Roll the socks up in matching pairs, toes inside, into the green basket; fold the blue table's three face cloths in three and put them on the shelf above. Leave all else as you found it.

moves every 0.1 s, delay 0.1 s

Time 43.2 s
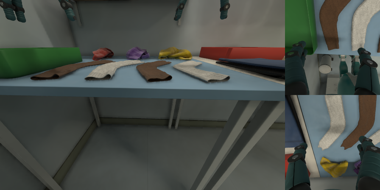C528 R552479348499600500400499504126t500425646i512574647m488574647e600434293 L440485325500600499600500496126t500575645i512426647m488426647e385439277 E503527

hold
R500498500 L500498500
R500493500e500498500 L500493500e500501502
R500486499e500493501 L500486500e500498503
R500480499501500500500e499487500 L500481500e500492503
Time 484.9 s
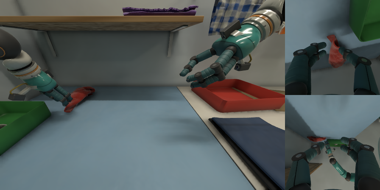C529 R533519314425567503502507400040t500471645i512528646m488528646e617448258 L413555336495591541403486519031t500524645i512477646m488476647e385453264 E500529

L500507503504483499500
L501507502503484499500
L501506503503486499500e500514503
L500504503503489500500e499513501
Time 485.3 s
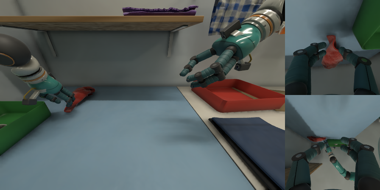C529 R533519314425567503502507400040t500471645i512528646m488528646e617448258 L413558337487589543401488496031t500524645i512477646m488476647e386458266 E500529

L499503501502493500500e501507502
L500501501
L500502500500499500500
L500500500
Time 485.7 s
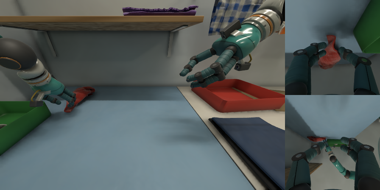C529 R533519314425567503502507400040t500471645i512528646m488528646e617448258 L413559338484588544401488489031t500524645i512477646m488476647e386460266 E500529

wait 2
L499501501
L499503502
L499506502499501499500
L498508503
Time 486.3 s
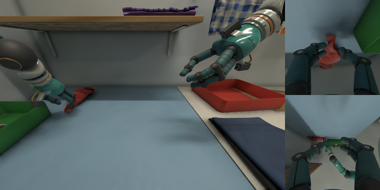C529 R533519314425567503502507400040t500471645i512528646m488528646e617448258 L413559338484588544401488489031t500524645i512477646m488476647e387461266 E500529

L497509504499501499500
L497509504499502500500
L498507504
L498506503500501499500
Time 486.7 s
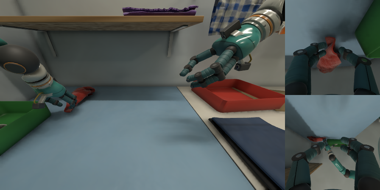C529 R533519314425567503502507400040t500471645i512528646m488528646e617448258 L412563340486589543401489491031t500524645i512477646m488476647e387463267 E500529

L498505502
L499504501
hold
hold
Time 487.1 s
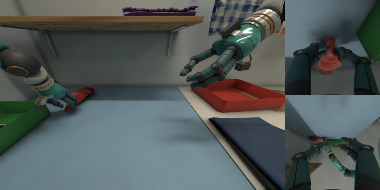C529 R533519314425567503502507400040t500471645i512528646m488528646e617448258 L411565341487589543401489492031t500524645i512477646m488476647e388464268 E500529

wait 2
Lt500495500i500504500m500505500
L499499499
L499498499t500495500i500504500m500505500
L500498499t500495500i500504500m500505500
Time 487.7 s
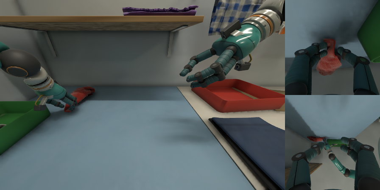C529 R533519314425567503502507400040t500471645i512528646m488528646e617448258 L411565340487589543401489492022t500520645i512480646m488481647e387464267 E500529

Lt500495500i500504500m500505500
Lt500495500i500504500m500505500
Lt500495500i500504500m500505500
Lt500495500i500504500m500505500
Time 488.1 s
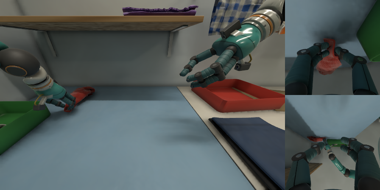C529 R533519314425567503502507400040t500471645i512528646m488528646e617448258 L411565340487589543401489492013t500514645i512484646m488486647e387464267 E500529

Lt500495500i500504500m500506500
Lt500495500i500504500m500506500
Lt500495500i500504500m500506500
Lt500495500i500504500m500506499
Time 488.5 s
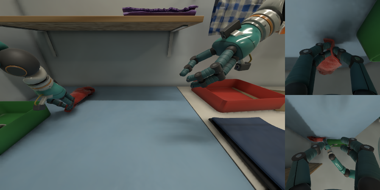C529 R533519314425567503502507400040t500471645i512528646m488528646e617448258 L411565340487589543401489492001t500508646i512489646m488492647e387464267 E500529

Lt500494499i500504500m500507499
Lt500495499i500505500m500508499
Lt500498499i500505500m500503499
Li500506500m500503498
L500499500i500507499
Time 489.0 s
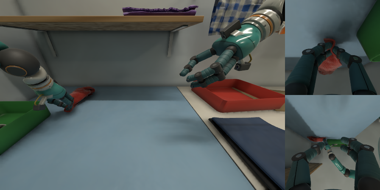C529 R533519314425567503502507400040t500471645i512528646m488528646e617448258 L411565340487589543401489492000t500509647i512492647m488493649e387464267 E500529

L500496500t500496498i500505499m500504498
L501493500t500492497i500504498m500507498
L503488500499501500500t500489495i500506496m500509496
L504484500t500488495i500507496m500510496
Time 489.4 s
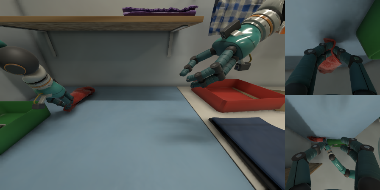C529 R533519314425567503502507400040t500471645i512528646m488528646e617448258 L412563340487589543401489492000t500509647i512494648m488494648e387462267 E500529

L505482499498503501500m500509496e501486499
L505484498497504502500e502486500
L506483499496506502500e502487500
L507485498496507502500e502489499
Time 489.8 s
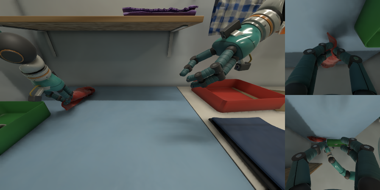C529 R533519314425567503502507400040t500471645i512528646m488528646e617448258 L414555340488591540401488497000t500508647i512494647m488494648e387457266 E500529

L508484497496507502500
L509484497496507502500
L509486496497508502500
L509485497497509501500
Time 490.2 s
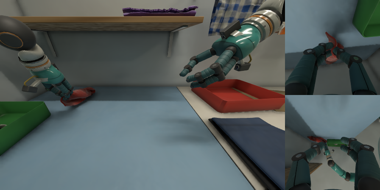C529 R533520314425567503502507400040t500471645i512528646m488528646e617449258 L417549338489592536402485509000t500508647i512494647m488494648e388453266 E500529

L509485496497510501500
L510485496497511502500
L509487496498510502500
L508489497498509501500
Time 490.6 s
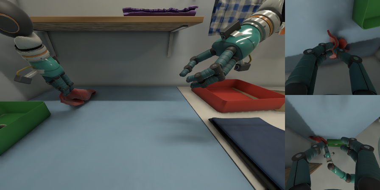C529 R533520314425567503502507400040t500471645i512528646m488528646e617448258 L422542337492594534405483525000t500508647i512494647m488494648e387449264 E500529

L506492497498507501500
L505495498499505501500
L503497499500503500500
hold
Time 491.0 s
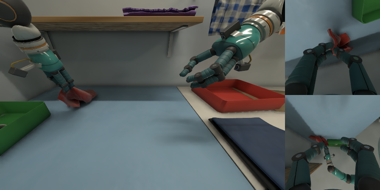C529 R533520314425567503502507400040t500471645i512528646m488528646e617448258 L424539335494594533408482534000t500508647i512494647m488494648e387448264 E500529

hold
hold
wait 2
L503497498500503501500
L507492496499506502500
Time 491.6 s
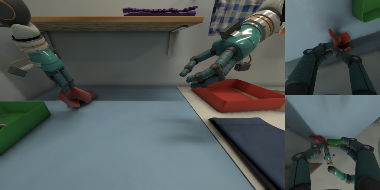C529 R533520314425567503502507400040t500471645i512528646m488528646e617448258 L424539335495594533408483535000t500508647i512494647m488494648e387448264 E500529

L512486494499510503500
L516482492499513504500
L518480492500515505500e504485498
L518479491500515505500
